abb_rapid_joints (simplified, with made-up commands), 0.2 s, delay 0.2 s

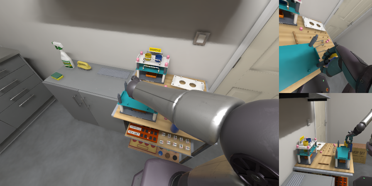R joints -57 9 -8 112 -41 71 117, 384 184 1011, 4 -4 -100, 64 -77 6, 26, tips 15 24 124, 24 64 125, 10 66 125, -10 42 56, -22 41 52. Torso joints 633. Base. Camera 16 177 1516, 64 19 -75, 28 -96 0
MoveAbsJ [-56.9,9.0,-8.2,112.4,-41.0,71.0,117.3], v10, fine, tool0;
g_MoveTo 26.4;
Set_thumb [15.1,23.5,123.8];
Set_index [24.2,63.9,125.0];
Set_middle [10.3,65.8,125.0];
Set_ring [-9.9,42.5,56.5];
Set_little [-21.8,41.3,51.6];
Set_torso [633.0];
Set_base [0.0,0.0,0.0];

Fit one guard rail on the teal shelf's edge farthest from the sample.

MoveAbsJ [-56.7,6.1,-8.0,110.0,-40.7,74.5,113.1], v100, fine, tool0;
g_MoveTo 37.7;
Set_thumb [15.1,20.5,123.8];
Set_index [23.2,72.9,125.0];
Set_middle [7.3,73.8,125.0];
Set_ring [-9.9,41.4,61.7];
Set_little [-20.8,39.3,57.6];
